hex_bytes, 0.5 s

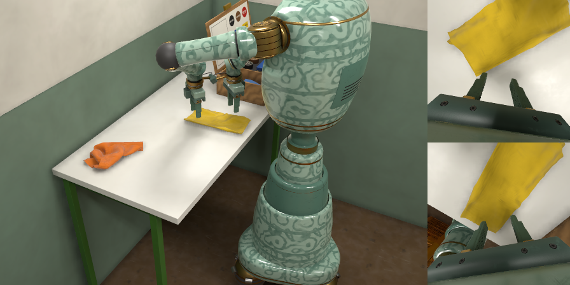R 80 996 1702, 1 100 0, -38 0 93, 51. L -78 998 1663, 0 100 2, 38 2 -93, 51. Base. Camera 1075, 0 57 82, 100 0 0

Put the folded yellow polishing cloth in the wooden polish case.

84F99D80080D81539B7B695B8C57FB7F07D9399837800800800
